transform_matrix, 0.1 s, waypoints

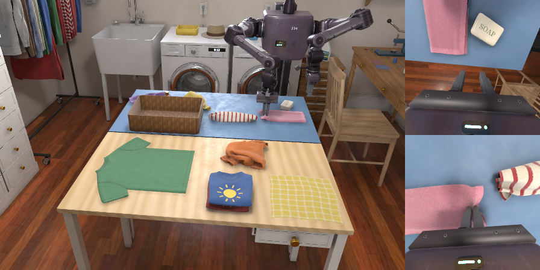R 553 -126 18, 0 0 -100, 0 -100 0, 4. L 463 109 113, 1 0 -100, -100 0 -1, 34. Base. Camera 2231 -319 870, -85 -8 -51, -9 100 0
right matrix: 1.000 -0.002 0.002 0.553 -0.002 -1.000 0.005 -0.126 0.002 -0.005 -1.000 0.018; gripper: 0.004
left matrix: 0.002 -1.000 0.005 0.463 -1.000 -0.002 0.003 0.109 -0.003 -0.005 -1.000 0.113; gripper: 0.034
base: 0.000 0.000 0.000

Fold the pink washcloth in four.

right matrix: 1.000 0.000 -0.003 0.553 0.000 -1.000 -0.002 -0.126 -0.003 0.002 -1.000 0.028
left matrix: -0.001 -1.000 -0.005 0.463 -1.000 0.001 0.002 0.108 -0.002 0.005 -1.000 0.112
